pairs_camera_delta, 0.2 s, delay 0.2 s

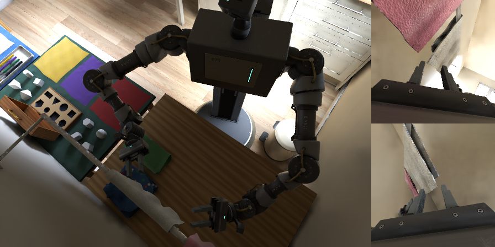R -187 179 826, 19 69 -70, -88 44 20, 40. L 33 323 766, -89 -5 -45, 8 -100 -4, 40. Base. Camera 1949, -8 -37 -93

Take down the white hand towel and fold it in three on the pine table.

R: position x=+4 y=+17 z=-17 | L: position x=-27 y=+0 z=-11 | base forward=+0 left=+0 turn_left=+0.0
